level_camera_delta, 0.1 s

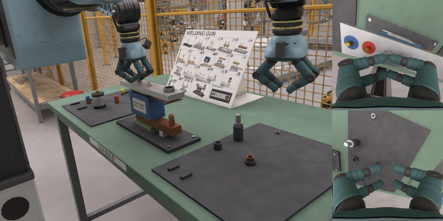R 253 216 663, 0 100 0, 81 0 -59, 18, tips 19 -17 109, 19 17 109, -19 17 109, -19 -17 109. L -118 230 934, 0 100 1, 80 0 -60, 3, tips 19 10 108, 19 -10 109, -19 -6 107, -19 6 107. Base. Camera 381, -3 33 94, 100 9 0

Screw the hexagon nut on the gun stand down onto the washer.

R500500500500500500501t500500500i500500500m500500500r500500500 L493501510500577501497t500494496i500509494m500506495r500494495 B500500500
